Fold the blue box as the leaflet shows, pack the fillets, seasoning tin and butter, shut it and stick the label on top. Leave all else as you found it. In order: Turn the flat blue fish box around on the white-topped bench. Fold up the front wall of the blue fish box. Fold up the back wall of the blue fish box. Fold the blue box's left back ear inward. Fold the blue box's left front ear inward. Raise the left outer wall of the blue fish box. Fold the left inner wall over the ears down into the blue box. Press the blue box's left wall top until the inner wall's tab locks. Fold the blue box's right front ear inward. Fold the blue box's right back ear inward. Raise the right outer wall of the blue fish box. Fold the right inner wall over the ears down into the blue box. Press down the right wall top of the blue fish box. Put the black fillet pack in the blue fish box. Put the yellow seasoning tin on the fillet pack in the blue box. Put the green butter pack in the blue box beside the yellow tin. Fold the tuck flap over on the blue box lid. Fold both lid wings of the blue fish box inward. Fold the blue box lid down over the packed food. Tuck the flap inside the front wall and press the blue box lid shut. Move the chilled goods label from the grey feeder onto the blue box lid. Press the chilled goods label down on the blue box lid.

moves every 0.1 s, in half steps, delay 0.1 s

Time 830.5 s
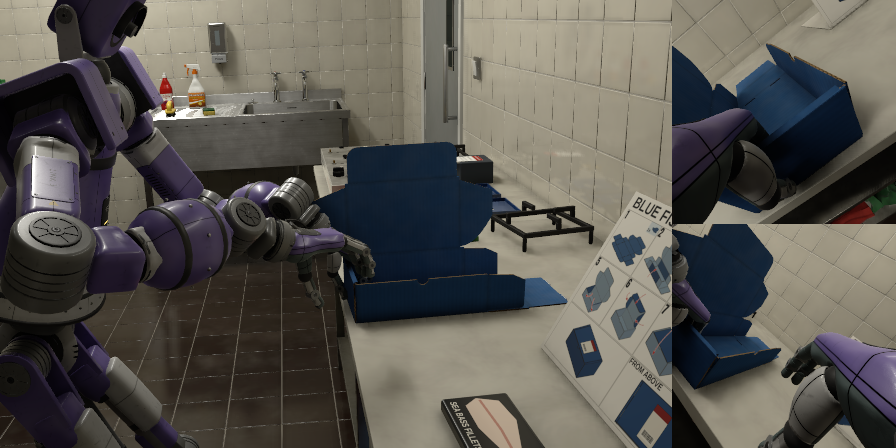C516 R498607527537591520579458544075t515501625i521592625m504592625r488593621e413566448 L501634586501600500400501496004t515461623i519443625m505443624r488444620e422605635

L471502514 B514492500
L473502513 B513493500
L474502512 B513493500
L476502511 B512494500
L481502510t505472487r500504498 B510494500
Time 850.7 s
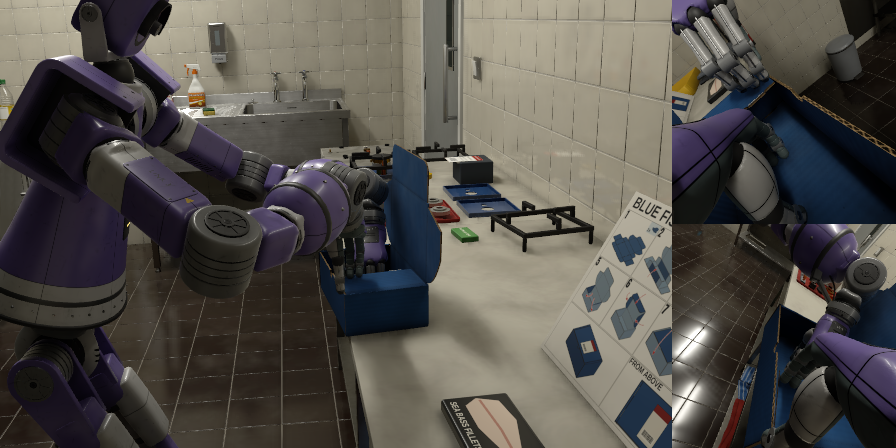C516 R498616555500600500508500600058t515511624i520584626m505585625r488582622e460572469 L509636586500600499501501600057t515489624i522417625m504418625r487417621e449586645

Ri501497500
Rm500498500
Rt499501500 Lt499498501i500501500
R507504496498492501500m500498500
R512502489498476501500
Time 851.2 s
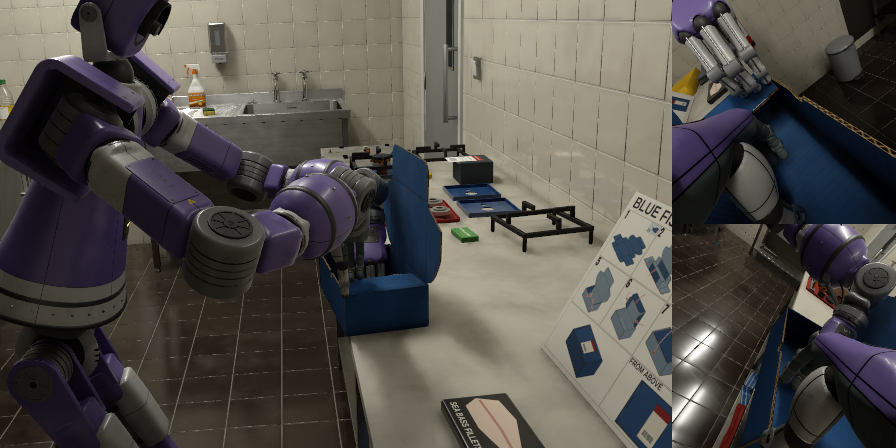C516 R499617555500600501501499600056t516511624i521582626m504583625r488582622e461572470 L509635586500600499501501600056t514488624i521418626m504418625r487417621e449586645

R524502489498470501500t499502500
R539502493500472500500m500498500 Lt500499500m501500501
R552502502500482500500t500501500
R560504508
R560508511t500499500
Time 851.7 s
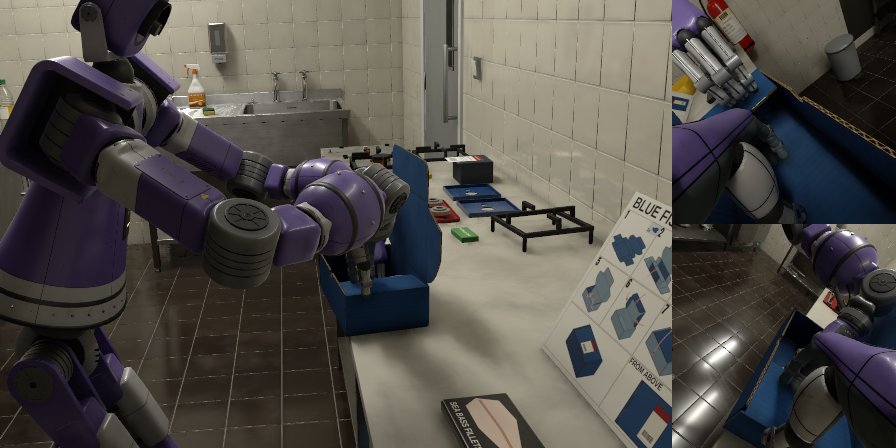C516 R508617554500600501480499598054t515512624i521582626m504581625r488582622e466571476 L509635586500600500501500600055t515488625i521418626m504418625r487417621e449586645

R554514510m499500500
R546524508m499501500
R539532505499500498500
R532538505 Li500501499
R523544506e508506526
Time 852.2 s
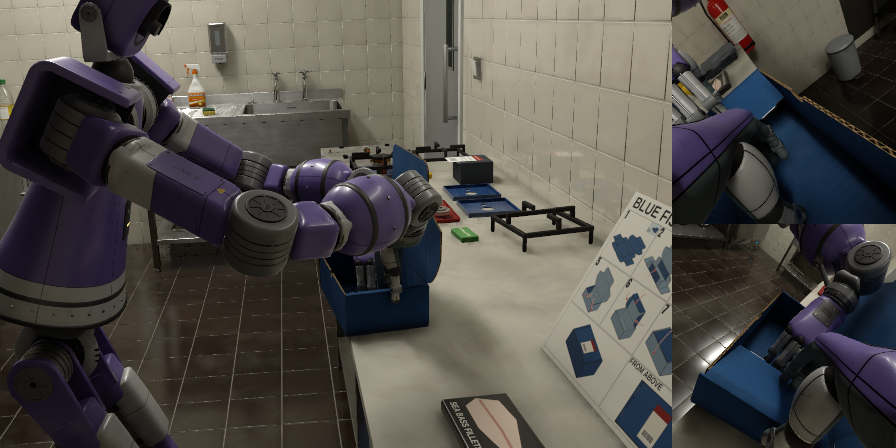C516 R520622556500600501480499598055t515512624i521582626m504582625r488582622e471572487 L509635586501600500501500600055t515488625i521418626m504418626r487417621e449586645

R515538504t500506500i500494500m500495500r500494500 L498488504m499500500
R509522499t500511500i500489500m501500500r500489500 L498446504t500498499i500499500
R503510498t500512500i500501500r500488500 L501402502t500500499i500499501
R501506497t501500500i500499500m501500500r500495500 L500384500500498500500t500501500e518456524
R499508498t501506499i500495499m500496500 L494400506501488502500t500504501i500498501m500498500r500498501
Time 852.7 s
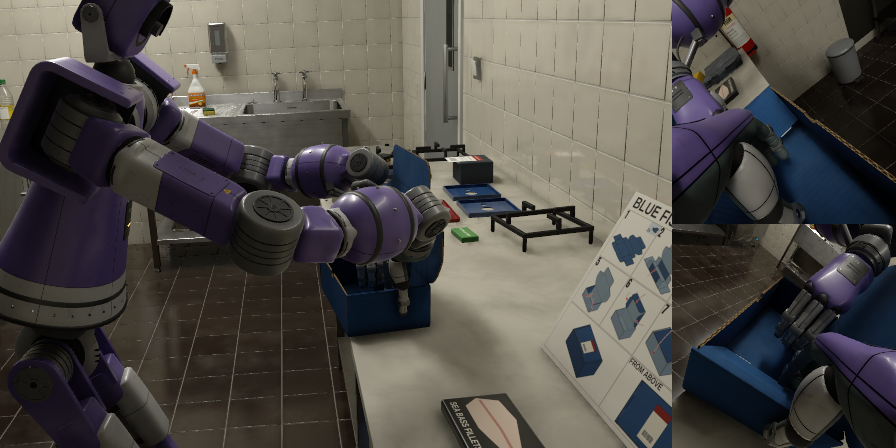C516 R523628556500600500480500598047t515518625i521578626m504581625r487573622e472573491 L509622587500600500501500600054t515487624i521418625m503418626r487417621e450583648

R500508500t501507499 L489428517501476502500i500498500
R499508498t500506499m500496500 L486450522501466502500t501502500
R499508498t500507499i500495500m500497500r500498500 L482472524501462502500
R499508498t500508499i500494500m500497500 L482484524502460503500
R500508500t501509498i500494499m500497499 L485490524502462503500
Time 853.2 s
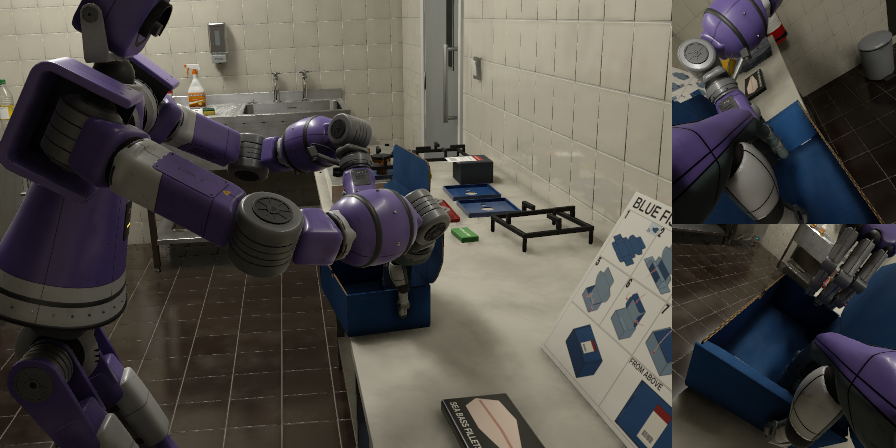C516 R523629556500600500480500598040t515520624i521574625m504576625r487572622e472573491 L506607591499600502476498597059t515490625i521416625m503416626r487415622e448577657

R500508500t501511499i500493499m500497500r500498500 L485490524501462502500
R500508500t501511498i500493499m500497500r500497499 L485490524501462502500
R499508498t501511498i500493499m500497500r500497499 L484490523501462502500
R499508498t501511497i500491498m500496499 L484490523502462503500
R499508498t501511498i500490498m500496499r500499500 L483490525504462502500
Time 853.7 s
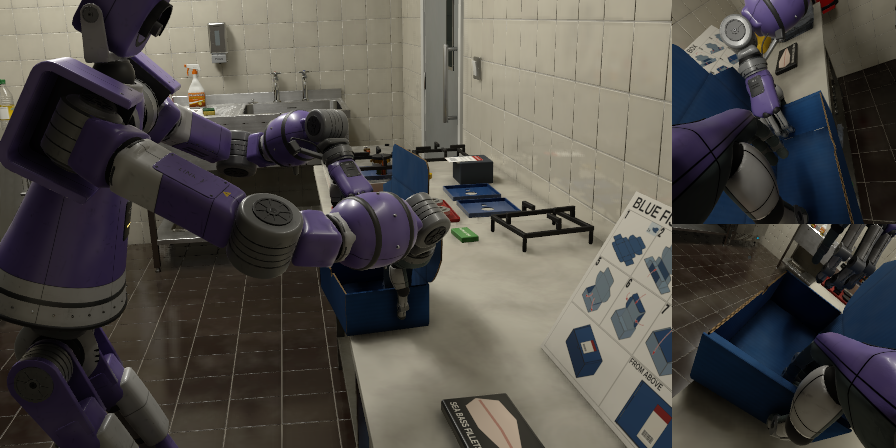C516 R523631556500600500480500598028t516528623i521570625m504571625r487569621e472574492 L502604598497600502444496583059t515490624i521416625m504416626r487415622e440576664

R500506500t500511498i499490498m500496499 L485490524504462502500
R500506500t500510498i499491498m500497500r500499500 L485490524501462502500
R501508497t500512497i499489497m500496499 L482490524501462502500
R501510497t501513496i500488497m500495499 L482490524502462503500
R501512497t501514496i500487497r500499500 L485490524502462503500
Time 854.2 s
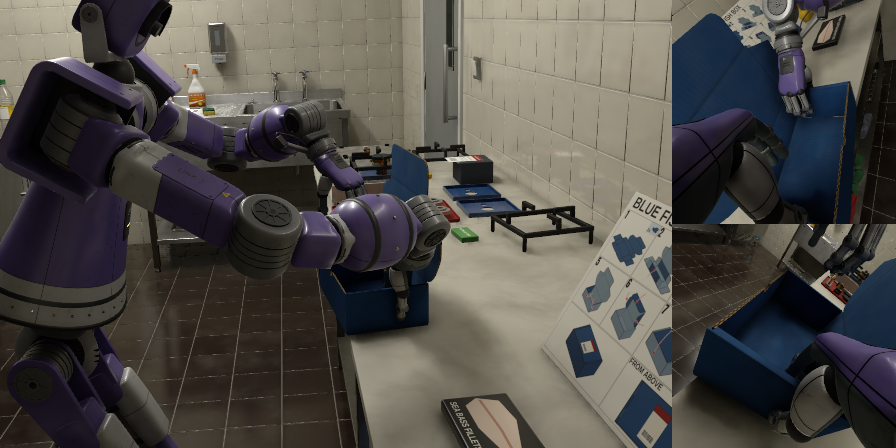C516 R523631555500600500480500598021t515531623i521567625m504568624r488568621e471574492 L497601604495600503419494559059t515490624i521416625m504416626r487415622e434574670

R501512497t501515495m500495499r500498500 L487492523504462502500
R501514494t501516495i499486496 L485490524503462501500
R501516494t501518495m500495499r500498500 L488492518501470502500
R500516493t501518494i499485495m500494498r500498500 L495496511501484502500
R502514492t502519493i500484495r500497500 L501500502
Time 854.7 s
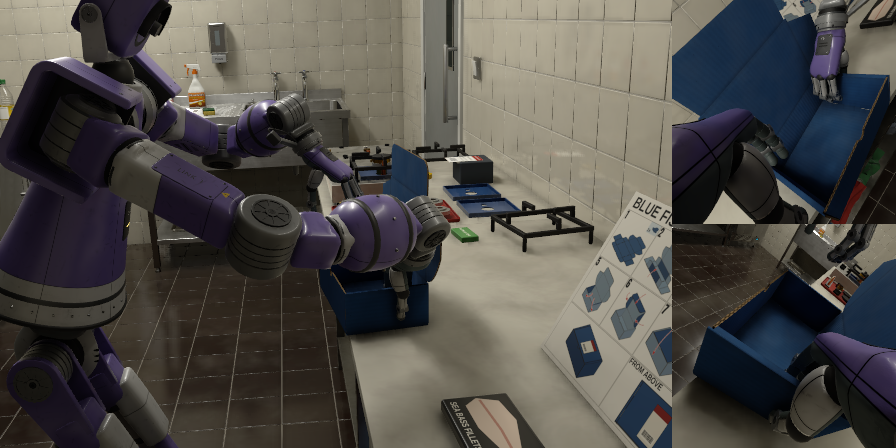C516 R523632555500600501480499598020t515532623i521567625m504567624r487567621e471574492 L493599610492600502405492532059t515490624i521416625m504416626r487415622e430573672

Rt502520493
R503514491
R502514489t502522492i499482494m500493498r501496499
hold
R501514490t502524491i499481494m500492498r500495499
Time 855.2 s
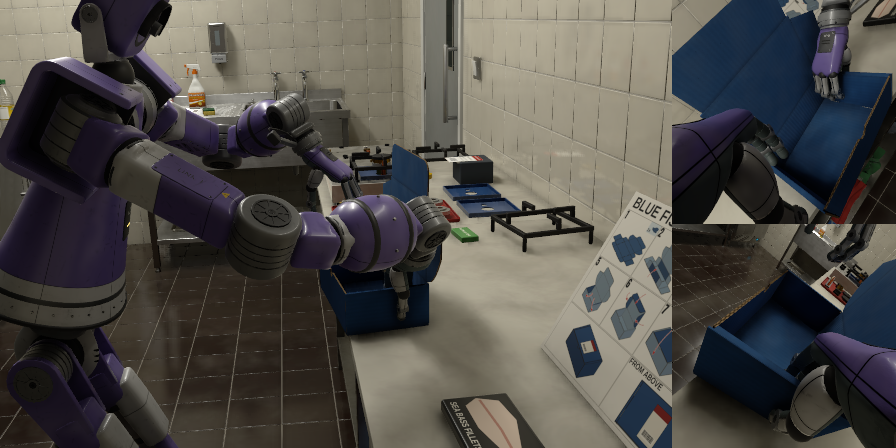C516 R523632555500600501480499598019t516532623i521566625m504567624r488567621e471574492 L493599610492600503405491531059t515490624i521416625m504416626r487415622e430573672

R501514490
R502514489t502525490i499480493m500491497
hold
R501514490t502526489i499480493r501494498
Rt503527488i499478492m501490496
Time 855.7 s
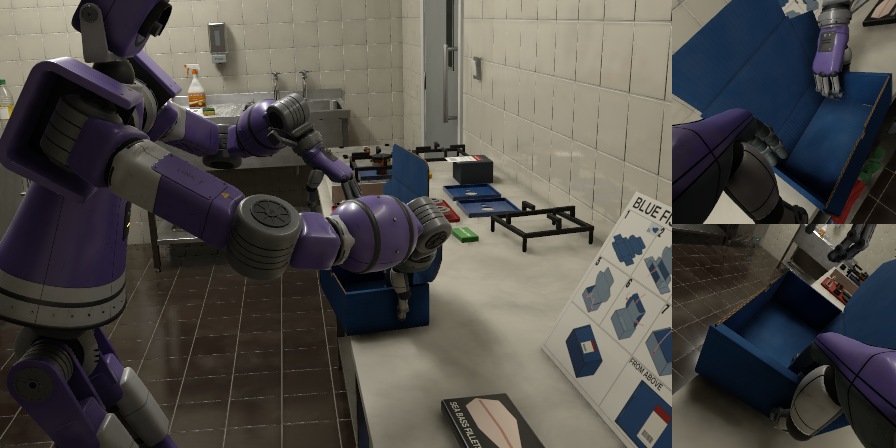C516 R523632554500600501480499598014t515535622i521564624m504565623r487565621e471574491 L493599610492600503405491531059t515490624i521416625m504416626r487415622e430573672

hold
Rt503527488i499479492m501491497r500496499
Rm500494499r500498500
Rt503525489i500481493m500493499
R500508500t504525488i501480492m500492498r500498500
Rt504526487m500491497r500497499
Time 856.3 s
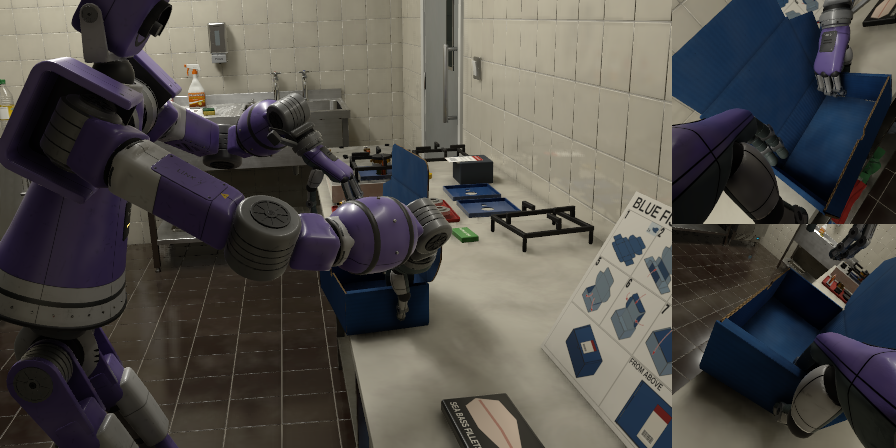C516 R523632553500600501480499598004t515540621i519558623m504559623r488560620e471574491 L493599610492600503405491531059t515490624i521416625m504416626r487415622e430573672

R500508500
hold
R496506498
hold
hold
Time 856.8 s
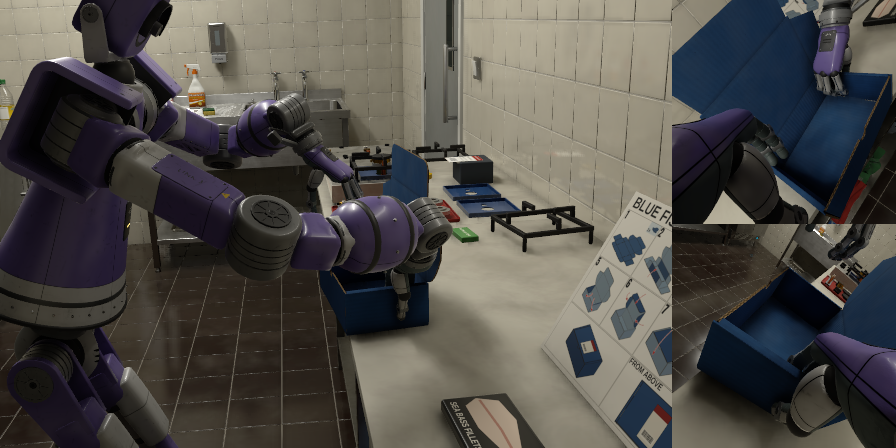C516 R524632554500600501480500598003t516540622i525558624m504559623r488560620e471574491 L493599610492600503405491531059t515490624i521416625m504416626r487415622e430573672

R499506498
hold
Rt502527487m501491495r501497499
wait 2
R515504497498506501500
R538502496498516501500
R555506497500522500500
R561514498500524500500
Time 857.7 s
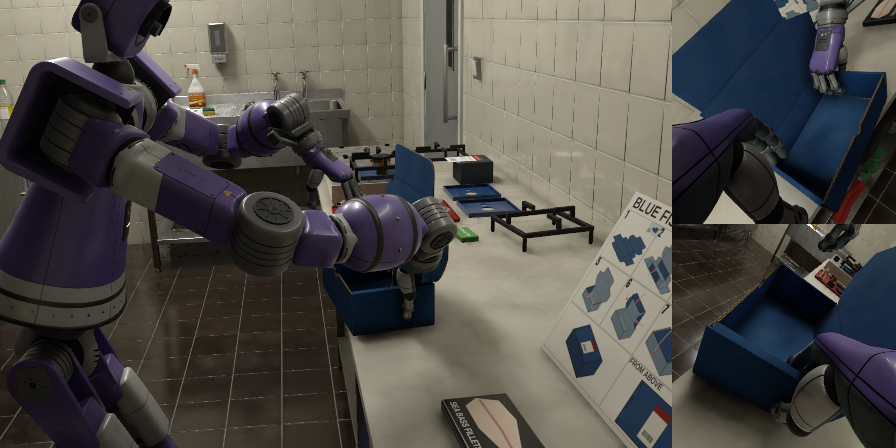C516 R528632553500600500487500599003t516539622i525557624m505559623r489560620e472574493 L493599610492600503405491531059t515490624i521416625m504416626r487415622e430573672

R543516500499518498500
R519516497
hold
Rt502526488i495481491m499490495
hold
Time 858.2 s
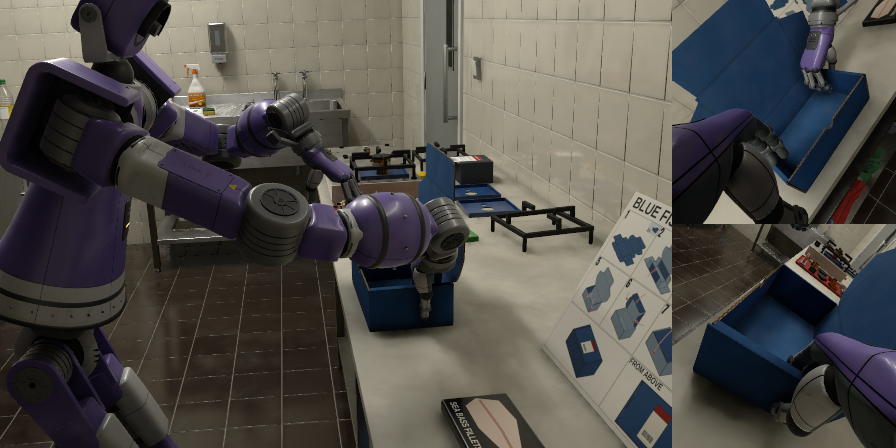C516 R535632554500600500496500600003t517539622i525557624m505559623r489560620e474572499 L493599610492600503405491531059t515490624i521416625m504416626r487415622e430573672

L511504476501494494500
Ri493480490m501489494r500496498 L520510439501486487500
L527514407501480480500
L530514401502478477500
R504514495i498483492m500490495 L530516401502478477500e559544411
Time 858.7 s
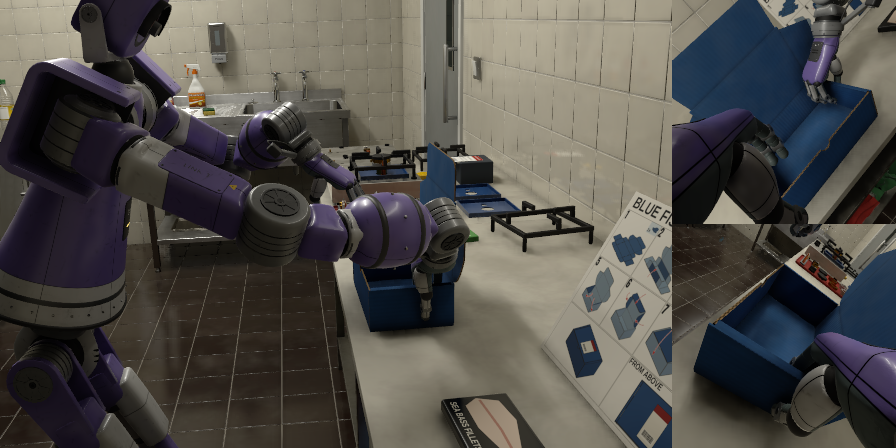C516 R535632554500600500496500600003t516539622i521557624m505558622r488559619e474572499 L497601597502600503402501521059t515490624i521416625m504416626r487415622e437579664

L530516404501478480500e552536408
L530516404500478478500e547534401
Ri501484494 L531516402502478477500e540530397
L531518405503478479500e534524396
L531516402502478477500e530516394
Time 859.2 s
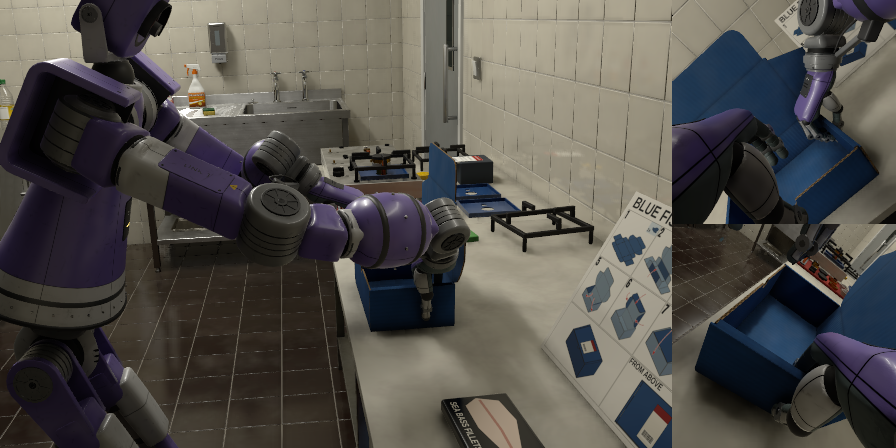C516 R535632554500600500496500600003t516539622i519557624m505558622r488559619e474572499 L505605572520598507402520502059t515490624i521416625m504416626r487415622e450589640

L528526412501482483500
L521532424501488487500
L516540444500494493500
Ri501483493m500489494 L511544455
L506534472
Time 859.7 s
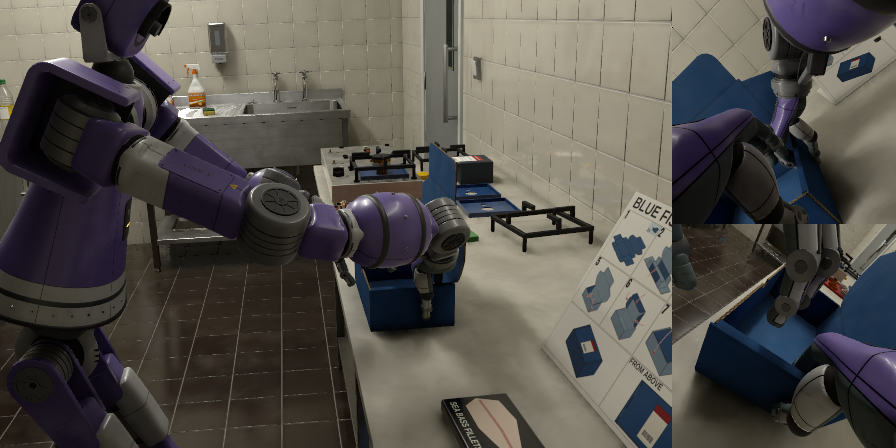C516 R535632554500600500496500600003t516539622i519557624m505558622r488559619e474572499 L511612552530595511405531490059t515490624i521416625m504416626r487415622e454593617

L503518486
hold
hold
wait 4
L504500499
hold
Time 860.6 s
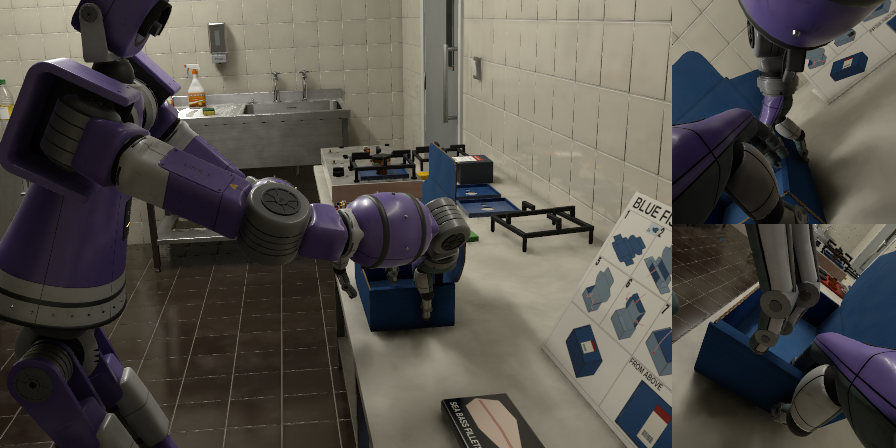C516 R535632554500600500496500600003t516539622i522557624m504558622r488559619e474572499 L511615549530595510405531490059t515490624i521416625m504416626r487415622e453594614

Rt502527487i498483492m501488493
hold
Rt501523490i499486494m501489494r500497499 L501502502
Rt500515494i501491496m500491495r500498499 L501506502
Rt500511496i501495498m500494497r500499500 L502510503
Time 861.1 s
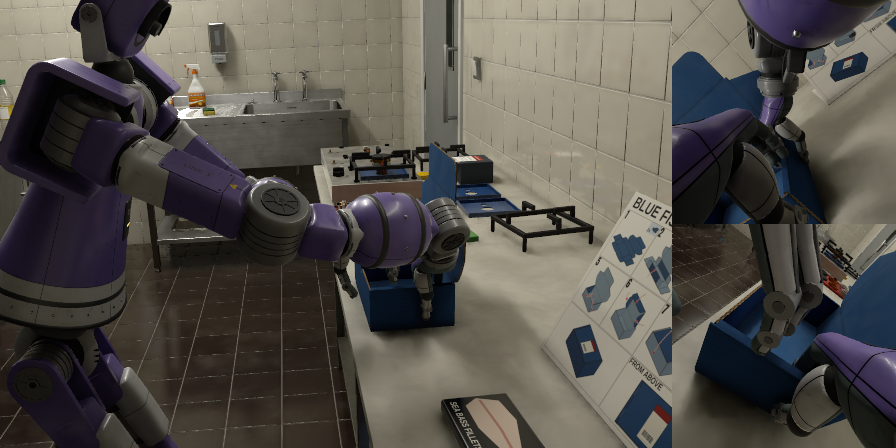C516 R535632554500600500496500600003t515539622i519557624m505558622r488559619e474572499 L511615549530595510405531490059t515490624i521416625m504416626r487415622e453594614

Rt500508498i500496499m500496499 L502510503
Rt500506498i500498499m500498499r500500501 L502512503
Rt500505499i500498500m500499500 L501518502
Rt500504499 L500526500e496502505
Rt500503500i500498500m500499501 L500530500
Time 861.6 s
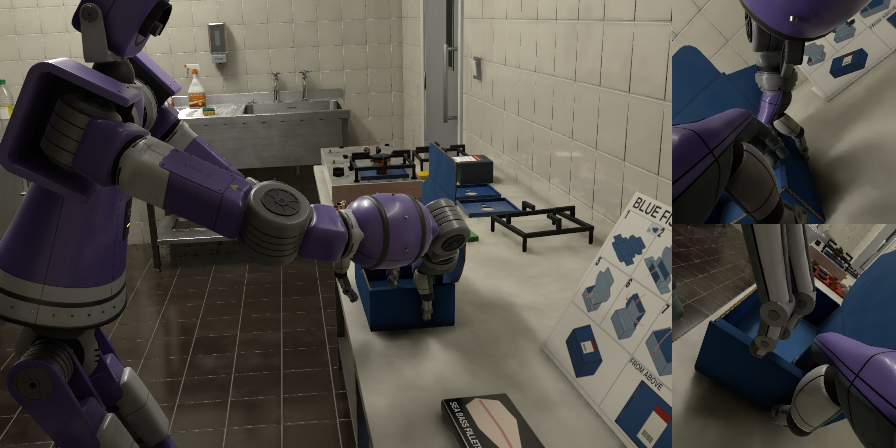C516 R535633554500600500496500600005t515538623i520558624m504559622r488560620e474572499 L511618550530595510405531490059t515490624i521416625m504416626r487415622e452595615

Ri500496499m500498500 L500538500m501500500
L500546500m501501501
L500550500m502502503
Rt501504499m500497500r499500500 L501548502
Ri500497499 Lm502505505
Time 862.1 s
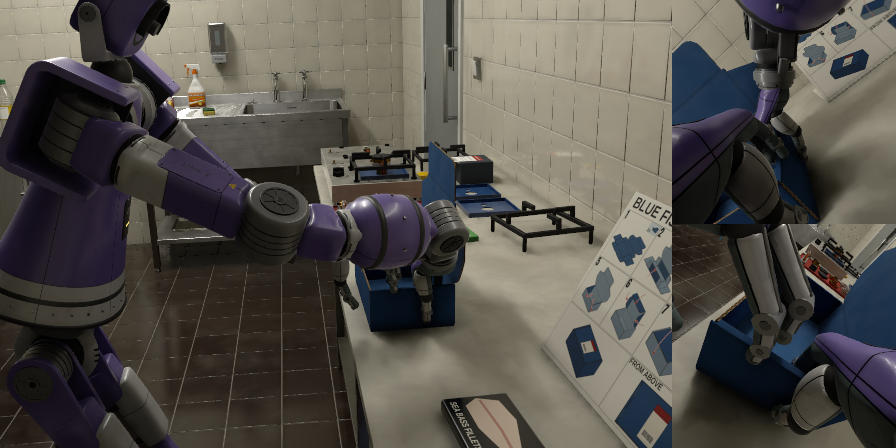C516 R535633553501600500497500600006t515537623i520558625m504559623r488560621e474572500 L511621550535593510407536490061t515490624i521416625m503413621r487415622e451595615

Lm503507506
Rr500501501 Lm503508507
Lm503509507
Lm502509507
Rt501503499m500499499 L503540505m502509507
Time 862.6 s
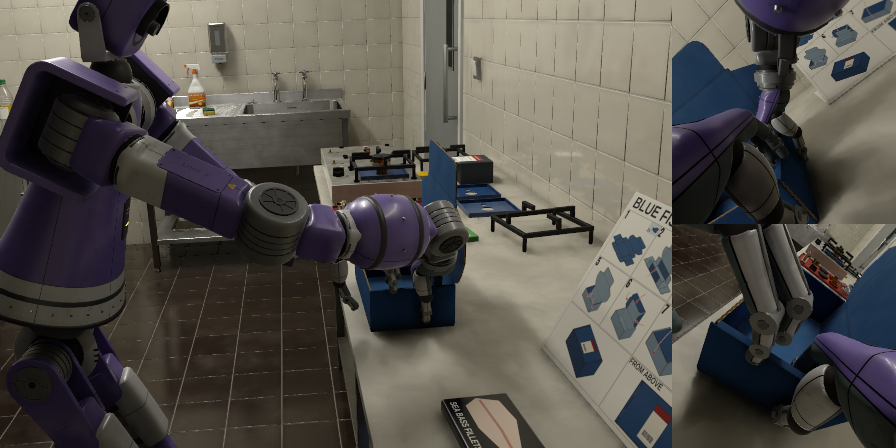C516 R535633553501600500497500600006t514537624i521558625m504559624r487561621e474572500 L511621550537592510408538490061t515490624i521416625m504412622r487415622e451596615

Rt500501500i500499500m500499500 L504524507m502509507
Rt500499500i500501500m500501500 L506506506m502510506
Rt500498500i500502500m500502500r500501500 L507490503
Rt500498500i500502500m500502500r500502500 L502474503e516484502
Rt500497500i500503500m500502500r500503500 L495460511m501505500
